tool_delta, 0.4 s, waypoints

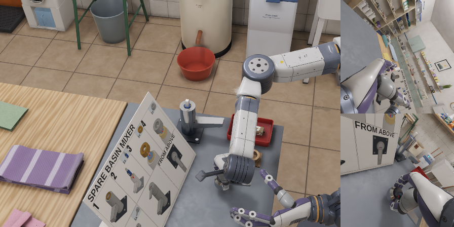R 81 1168 791, 0 100 0, -18 0 98, 43, tips 15 18 124, 24 76 125, 7 76 125, -10 40 60, -21 39 54. L 122 882 559, -77 -15 62, 63 -18 75, 96, tips 15 12 123, 21 -106 124, 4 -106 125, -13 -107 122, -28 -104 102. Camera 1218, -5 73 68, 100 7 0

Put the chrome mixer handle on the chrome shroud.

R512558422500500499485t501521496i499488498m500489497r500501497l500501497 L501500500
